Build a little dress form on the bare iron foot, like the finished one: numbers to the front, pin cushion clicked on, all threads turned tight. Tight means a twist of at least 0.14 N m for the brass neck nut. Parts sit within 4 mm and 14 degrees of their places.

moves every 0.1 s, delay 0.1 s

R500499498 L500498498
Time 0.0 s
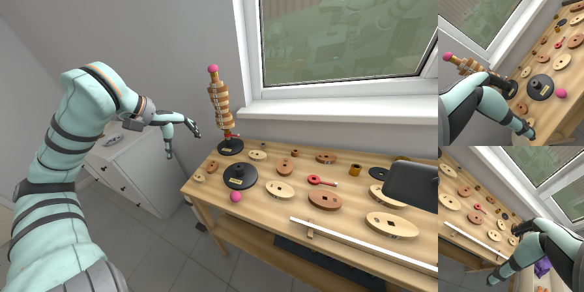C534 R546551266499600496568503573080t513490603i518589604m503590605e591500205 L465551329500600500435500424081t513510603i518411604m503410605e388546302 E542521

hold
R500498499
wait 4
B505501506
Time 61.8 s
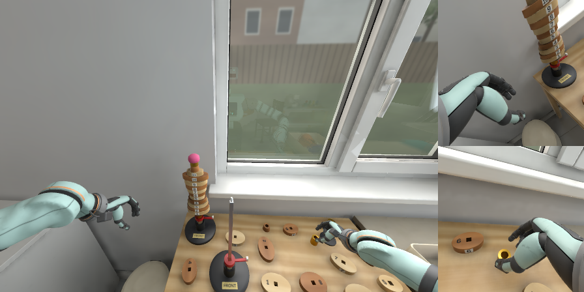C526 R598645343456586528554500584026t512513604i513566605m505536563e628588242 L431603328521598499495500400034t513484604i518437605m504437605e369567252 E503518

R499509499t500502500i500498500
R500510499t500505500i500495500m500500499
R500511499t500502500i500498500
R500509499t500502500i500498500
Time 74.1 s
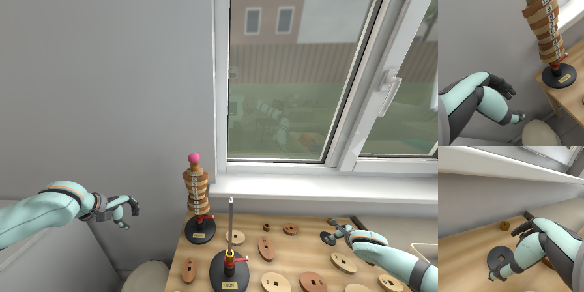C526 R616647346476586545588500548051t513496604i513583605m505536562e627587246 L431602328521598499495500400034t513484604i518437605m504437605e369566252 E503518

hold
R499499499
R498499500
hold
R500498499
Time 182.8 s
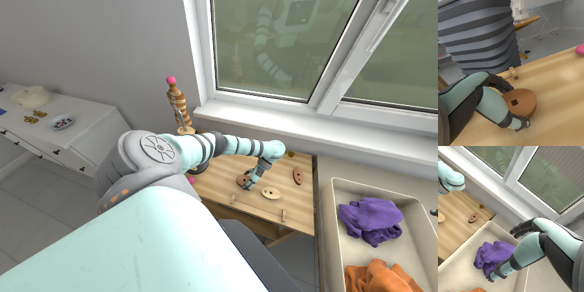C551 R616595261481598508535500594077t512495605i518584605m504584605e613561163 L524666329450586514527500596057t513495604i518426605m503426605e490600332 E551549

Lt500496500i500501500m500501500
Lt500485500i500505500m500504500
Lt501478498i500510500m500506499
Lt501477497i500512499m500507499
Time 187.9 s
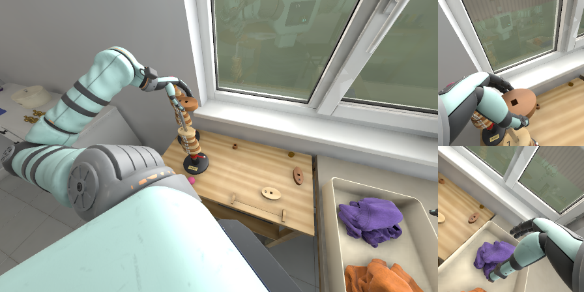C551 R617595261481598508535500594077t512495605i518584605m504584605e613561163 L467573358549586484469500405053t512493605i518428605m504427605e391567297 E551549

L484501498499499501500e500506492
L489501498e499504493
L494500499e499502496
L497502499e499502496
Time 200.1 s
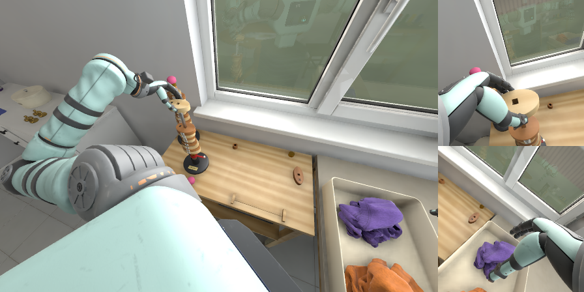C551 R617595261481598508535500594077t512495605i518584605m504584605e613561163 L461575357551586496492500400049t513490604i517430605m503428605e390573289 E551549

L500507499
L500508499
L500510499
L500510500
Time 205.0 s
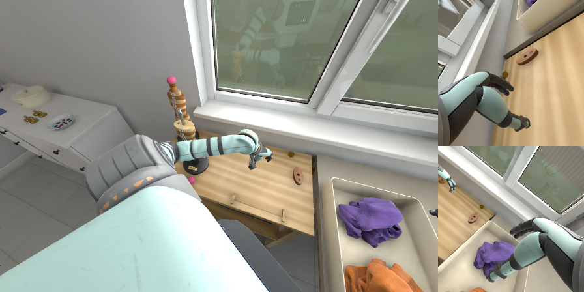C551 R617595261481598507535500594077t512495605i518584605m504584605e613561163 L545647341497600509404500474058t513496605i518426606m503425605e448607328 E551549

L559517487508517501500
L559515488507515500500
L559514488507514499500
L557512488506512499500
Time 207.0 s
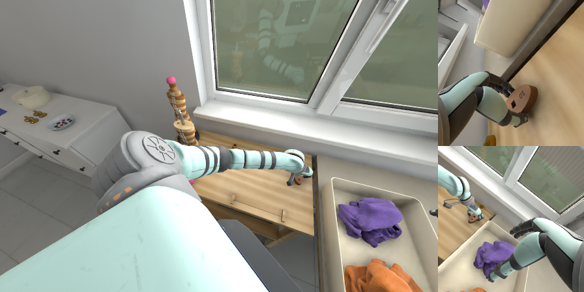C551 R616595261481598508535500594077t512495605i518584605m504584605e613561163 L590666333501597526400500507045t513489605i518432606m503431605e495607321 E551549

Lt500498500i500503500m500503500
L499499500t500496500i500505500m500505500
Lt500496500m500505500
L499499500t500495500i500506500m500505500
Lt500501500i500506500m500500499
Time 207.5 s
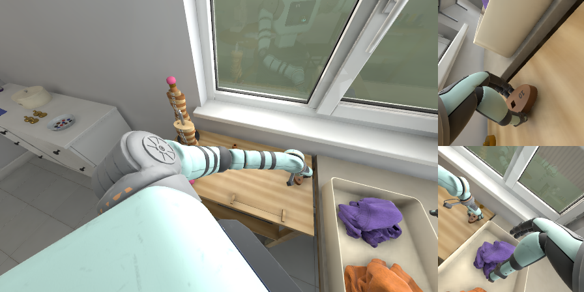C551 R616595261481598508535500594077t512495605i518584605m504584605e613561163 L590666333501597526400500507039t513487605i518436606m503435606e495607321 E551549

Lt500496499i500503499m500502499
Lt501487498i500507499m500504499
Lt502478495i499510497m500506498
Lt502478495i499512497m500507498
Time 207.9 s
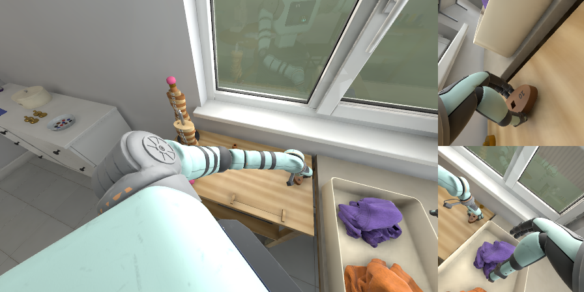C551 R616595261481598508535500594077t512495605i518584605m504584605e613561163 L590666333501597526400500507037t513487605i518438605m503436605e495607321 E551549

Lt501478495i499514497m500508498
hold
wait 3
L498498501
hold
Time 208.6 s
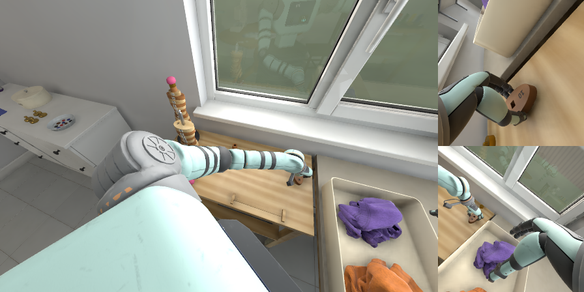C551 R616595261481598508535500594077t512495605i518584605m504584605e613561163 L590666333501597526400500507036t513486604i517438605m503436605e495607321 E551549

hold
L499498500
hold
L499496500
L499487500500502499500
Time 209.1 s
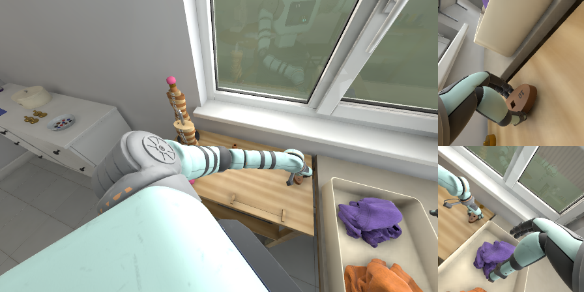C551 R616595261481598508535500594077t512495605i518584605m504584605e613561163 L590666334501597526400500507036t513486604i517438605m503436605e495607321 E551549

L498478500500505499500
L493480502500512500500
L487487505500520500500
L483494506500524500500
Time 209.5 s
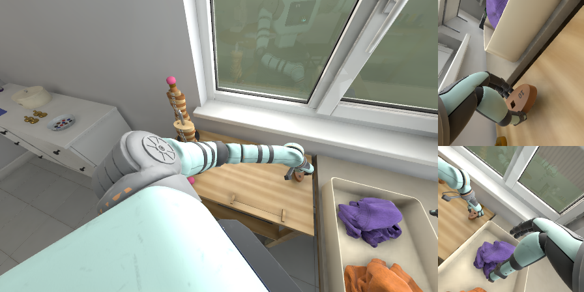C551 R616595261481598508535500594077t512495605i518584605m504584605e612561163 L588659334505597526402500520036t513486604i517438605m503436605e492605325 E551549

L482499505500526500500
L481501504500527500500
L481501503500527500500
L481501502499526500500
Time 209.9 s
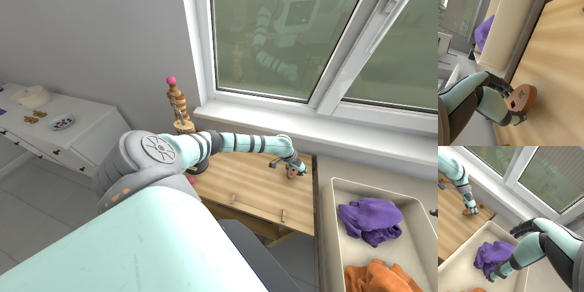C551 R616595261481598508535500594077t512495605i518584605m504584605e613561163 L581659336515596522417500556036t513486604i517438605m503436605e486600333 E551549

L480501501499525500500
L481500500500521500500
L485500500500515500500
L491506500t500479495
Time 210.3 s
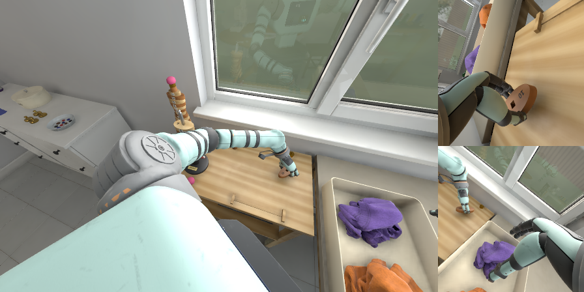C551 R616595261481598508535500594077t512495605i518584605m504584605e613561163 L573660336522596516441500581036t513486604i517438605m503436605e484598336 E551549

L496511499500502501500
L499511499
L500508499500500500500
L499504500
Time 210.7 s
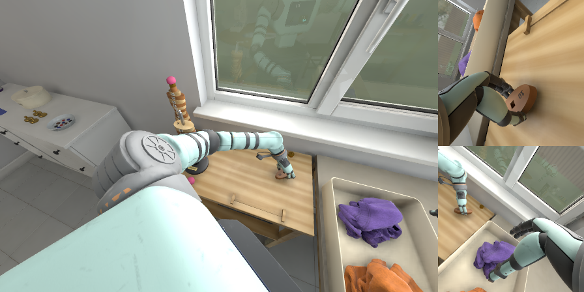C551 R617595261481598508535500594077t512495605i518584605m504584605e613561163 L572665336521597515444500583036t512486604i517438605m503436605e485600334 E551549

L499501500t501484497i500510498m501506499
Lt500495500i500504500m500502500
Lt500501500i500499500m500499500
L499499500t500501500i500499500
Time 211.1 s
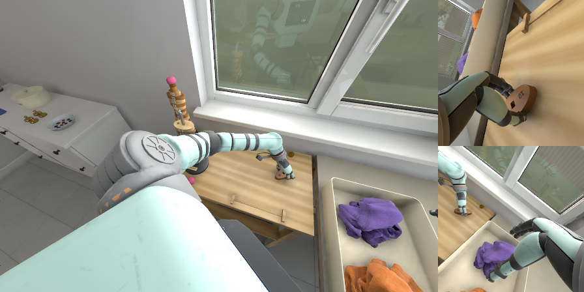C551 R616595261481598508535500594077t512495605i518584605m504584605e613561163 L572666336522597515444500583038t512487605i518437606m503436605e485600333 E551549

Lt500501500i500498500m500498500
Lt500502500i500498500m500498500
L499498499t500505500i500493500m500494500
Lt500508500i500490500m500491500
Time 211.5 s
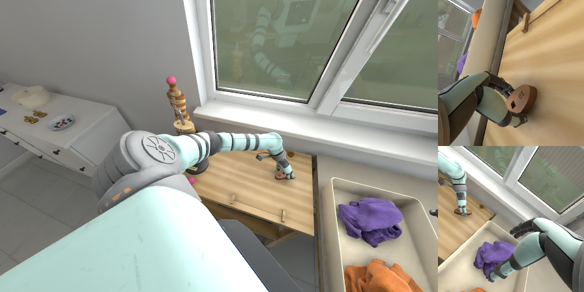C551 R616595261481598508535500594077t512495605i518584605m504584605e613561163 L572666336522597515444500583042t512489605i518435606m503433605e485600333 E551549

Lt501507500m500493500
hold
hold
hold
hold
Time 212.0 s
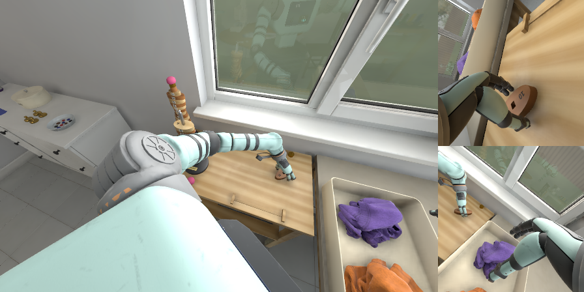C551 R616595261481598508535500594077t512495605i518584605m504584605e613561163 L572666336522597515444500583058t513497605i518426606m503426605e485600333 E551549

hold
L500487500
L501476500499497500500
L507478501498489502500
L515486502497480504500
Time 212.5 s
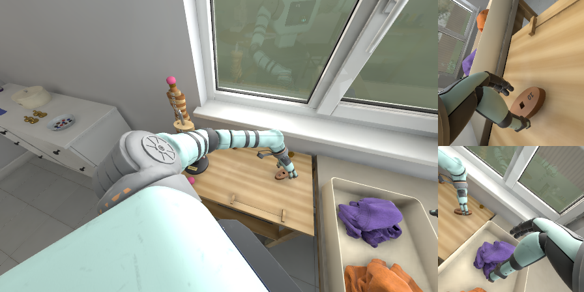C551 R616595261481598508535500594077t512495605i518584605m504584605e613561163 L573660336520597515441500580058t513497605i518426606m503426605e484599335 E551549

L518489503495475505500
L518489504494474504500
L517489504494473504500
L515489504494472503500
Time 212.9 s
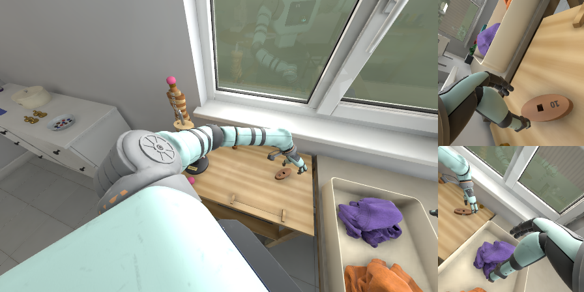C551 R616595261481598508535500594077t512495605i518584605m504584605e613561163 L581656338508599513415500553058t513497605i518426606m503426605e488596336 E551549

L514489504493472502500
L512489504493473502500
L511488504493473501500
L510487504493473500500
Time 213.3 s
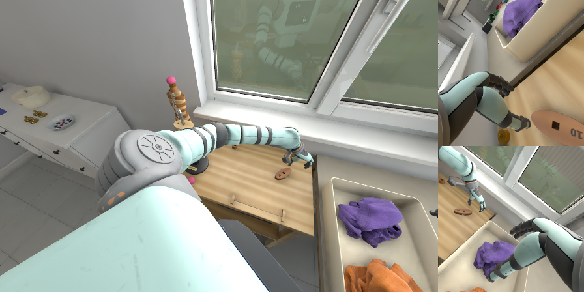C551 R616595261481598508535500594077t512495605i518584605m504584605e613561163 L587652340500600504401500514058t513497605i518426606m503426605e492593336 E551549

L507487504493472499500
L504486505493472498500
L501486505493473498500
L498486505493473498500
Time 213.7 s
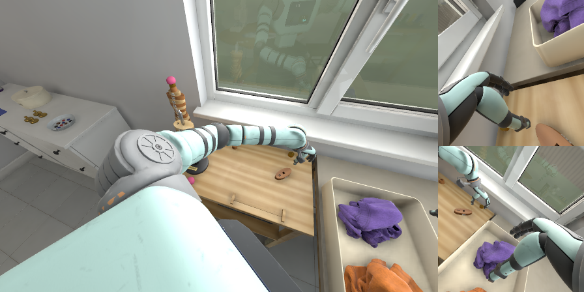C551 R616595261481598508535500594077t512495605i518584605m504584605e612561163 L590646342502600493404500472058t513497605i518426606m503426605e493594336 E551549

L494487504493472496500
L491489503494472496500
L488494501494473495500
L485499499495473495500
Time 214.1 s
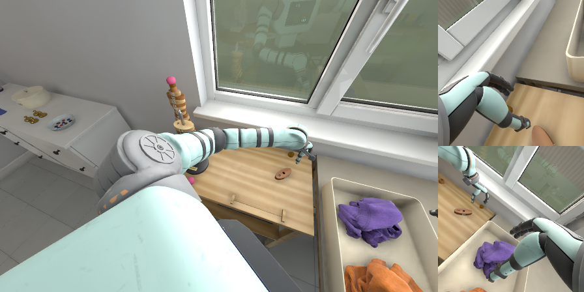C551 R616595261481598508535500594077t512495605i518584605m504584605e613561163 L588642343512598486424500435058t513497605i518426606m503426605e490597334 E551549

L485503497495472495500
L486507496496472494500
L487509495497473493500
L487510494498473493500
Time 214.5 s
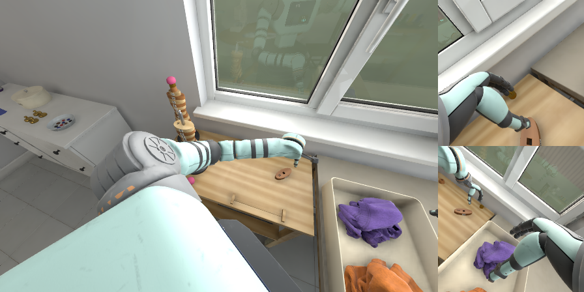C551 R616595261481598508535500594077t512495605i518584605m504584605e613561163 L582644342527596487457500410058t513497605i518425606m503426605e486606327 E551549

L488512493498473493500
L488514493499473493500
L488514493500472493500
L488515492500472493500
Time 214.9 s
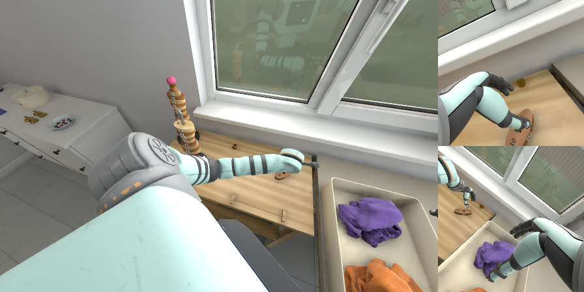C551 R617595261481598508535500594077t512495605i518584605m504584605e613561163 L578649340540592499497500400058t513497605i518425606m503426605e484616315 E551549

L489517491501473493500e507511470
L489517490502475494500
L491514492502479495500
L493511494502484496500
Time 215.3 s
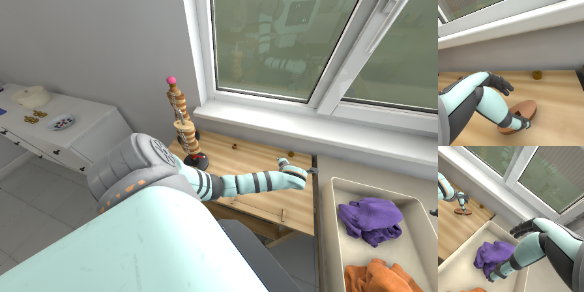C551 R617595261481598508535500594077t512495605i518584605m504584605e613561163 L573656337546587517536500407058t513497605i518425606m503426605e487621301 E551549

L496505497501491498500
L498501499
hold
hold
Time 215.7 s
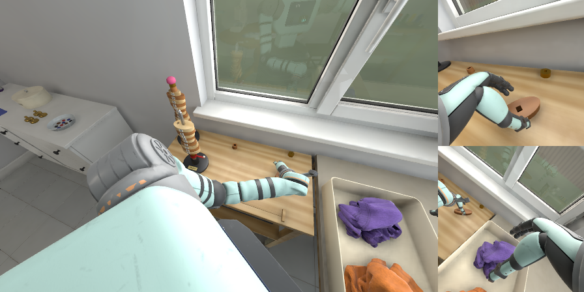C551 R617595261481598508535500594077t512495605i518584605m504584605e613561163 L572659337546586524546500411058t513497605i518425606m503426605e489622295 E551549

L499501501t500498500i500501500m500501500
L500504502t500496500
L501505502500501500500t500499500
L501505502t500496500i500501500m500502500
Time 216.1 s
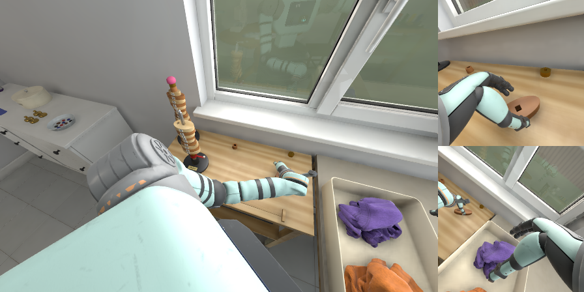C551 R617595261481598508535500594077t512495605i518584605m504584605e613561163 L572660337546586524546500411056t513494605i518426606m503426605e489622296 E551549

L499508501t500490500i500506500m500504500
L499510500t500496500i500503500m500505500
L499509500i500503500
L499505500t500497500i500502500
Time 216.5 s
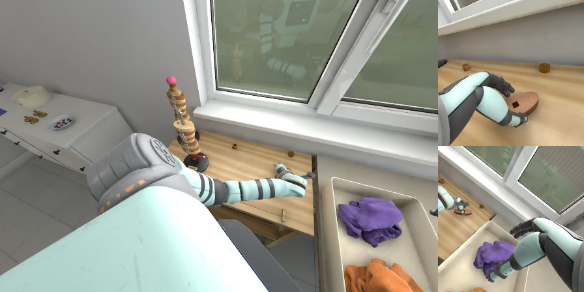C551 R617595261481598508535500594077t512495605i518584605m504584605e613561163 L573665337546586523545500411046t513489605i518430606m503430605e490621296 E551549

Lt500501500
L498499500i500501500
L498499500t500499500i500502500m500503500
Lt500496500i500505500m500505500
L499499500m500505500
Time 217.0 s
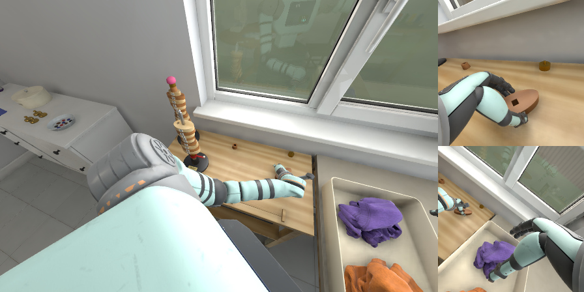C551 R617595261481598508535500594077t512495605i518584605m504584605e613561163 L573666337546586523545500411043t513488605i517432606m503433605e490621296 E551549

Lt500496500i500505500m500505500
Lt500499500i500502500m501500500
Lt500491499i500506499m500502500
Lt501483497i500510498m500504499
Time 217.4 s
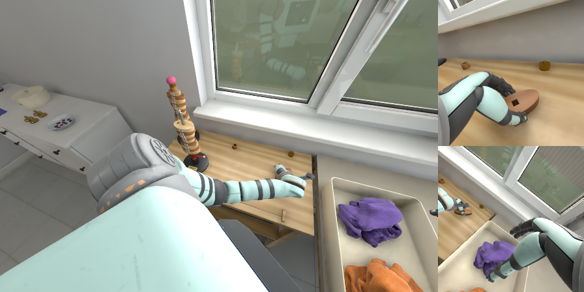C551 R617595261481598508535500594077t512495605i518584605m504584605e613561163 L573666337546586523545500411039t513487605i517436606m503435605e490621297 E551549

Lt501478495i500513497m500507498
hold
Lt502478495i499515497m500509498
hold
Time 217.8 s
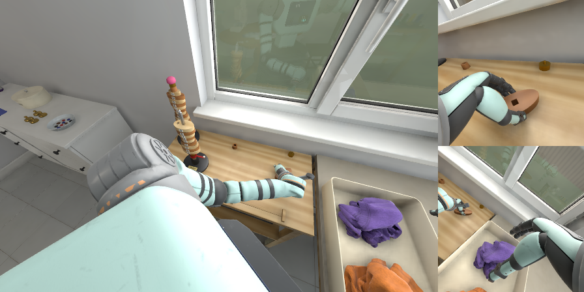C551 R617595261481598508535500594077t512495605i518584605m504584605e613561163 L573666337546586523545500411036t513485605i518437605m503436605e490621296 E551549

hold
L498486501e498500503
L494472502e493502503
L481466508500503500500
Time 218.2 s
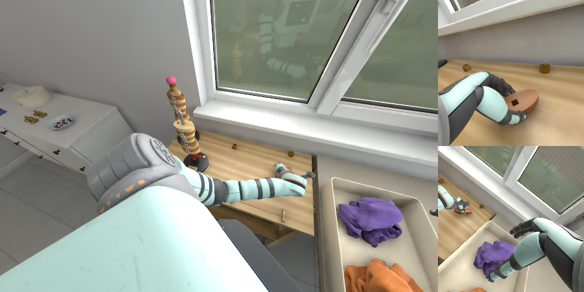C551 R616595261481598508535500594077t512495605i518584605m504584605e612561163 L572660338546586523545500411036t513485605i517437606m503437605e488622297 E551549

L468465515500506500500
L458466520500508500500
L453468522500509500500e452501519
L452469523501510500500e449496523
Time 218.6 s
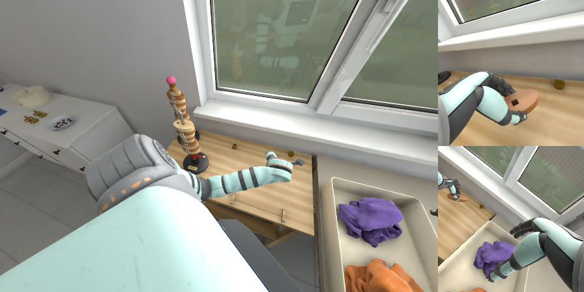C551 R616595261481598508535500594077t512495605i518584605m504584605e613561163 L558647344548586519537500407036t513485605i517437606m503437605e476624300 E551549

L452469523501511500500e448491522
L452469522500511500500e448486521
L453467521500511500500e448480521
L454465521500512500500e449475522
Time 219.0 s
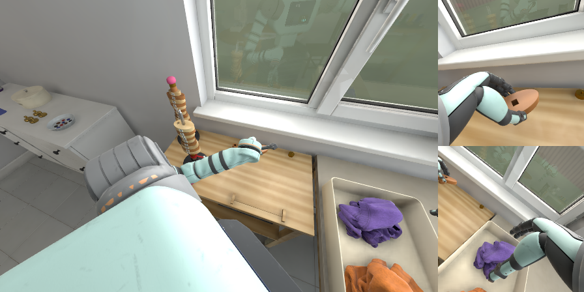C551 R617595261481598508535500594077t512495605i518584605m504584605e613561163 L537634354551586511521500402036t513485605i517437606m503437605e453620309 E551549

L456462519500512500500e450469521
L458459517500512500500
L460457514500512500500
L461456510500512500500
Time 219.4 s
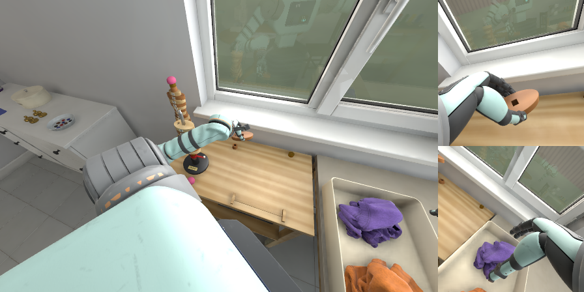C551 R617595261481598508535500594077t512495605i518584605m504584605e613561163 L518617361552586501502500400036t513485605i517437606m503437605e430607318 E551549

L462454507500512500500
L462454503500512500500
L460455500500511500500e467468489
L458456497500510500500e472476483
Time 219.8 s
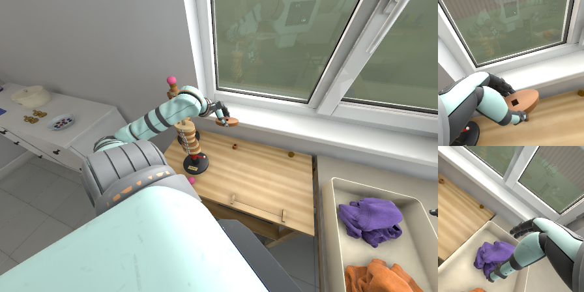C551 R617595261481598508535500594077t512495605i518584605m504584605e613561163 L501598364551586492483500401036t513485605i517437606m503437605e412589319 E551549

L457458495500509500500e476480480
L456461494500507500500t500478495i500514497e478485477
L456465493500505500500e483490478
L462472493499503500500e486491481
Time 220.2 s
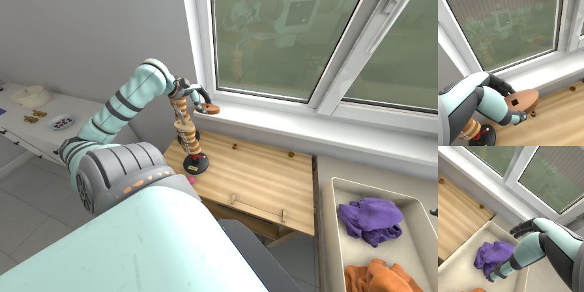C551 R617595261481598508535500594077t512495605i518584605m504584605e613561163 L483580361549586486471501404036t513485605i517437606m503437605e401579311 E551549

L472479494
L484489497
hold
hold
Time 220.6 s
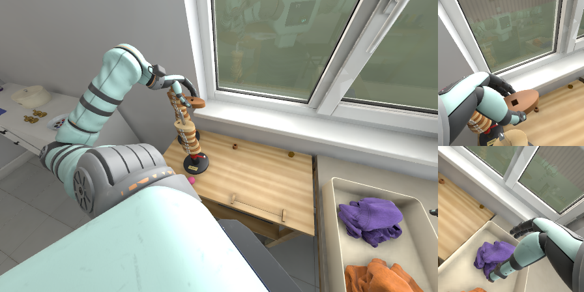C551 R617595262481598508535500594077t512495605i518584605m504584605e614561163 L473573360549586484469500405036t512485605i517437606m503437605e396576305 E551549

hold
hold
hold
L499499498
Lt502478495
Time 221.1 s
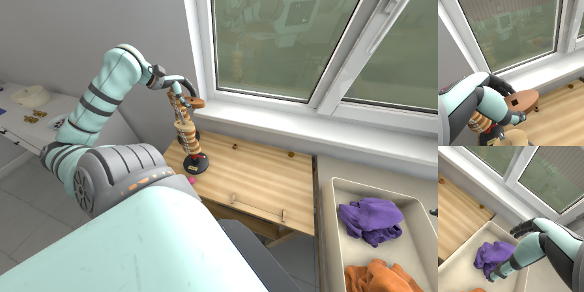C551 R617595261481598507535500594077t512495605i518584605m504584605e613561163 L473573360549586484469500405036t512485605i517437606m503437605e396576304 E551549

hold
hold
L493499498
L486499497
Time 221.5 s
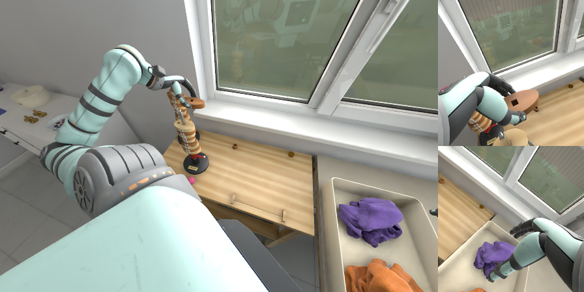C551 R617595261481598507535500594077t512495605i518584605m504584605e613561163 L473573359549586484469500405036t512485605i517437606m503437605e396576304 E551549

L482499496
L480500496
L481501497
L485501498500500501500
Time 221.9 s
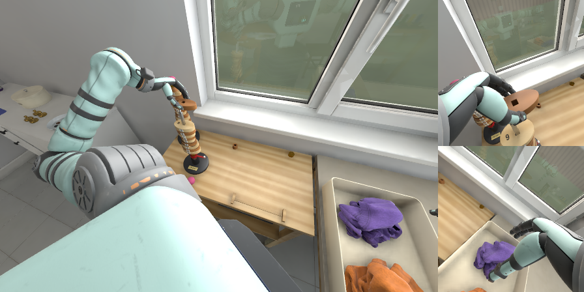C551 R617595261481598508535500594077t512495605i518584605m504584605e613561163 L465574358549586484469500405036t512485605i517437606m503437605e395578299 E551549

L490500498
L494500498
L498502499
L499505499
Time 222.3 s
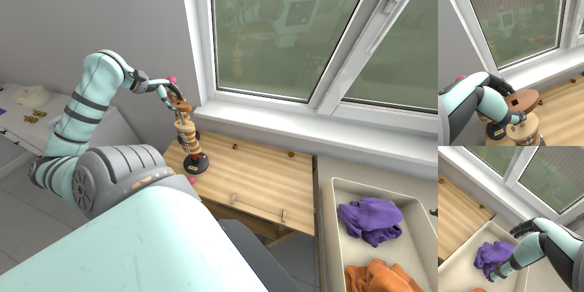C551 R617595261481598508535500594077t512495605i518584605m504584605e613561163 L461575358549586484469500405036t512485605i517437606m503437605e394579295 E551549

L500507499e504510499
L500508499
L500509499
L500510499
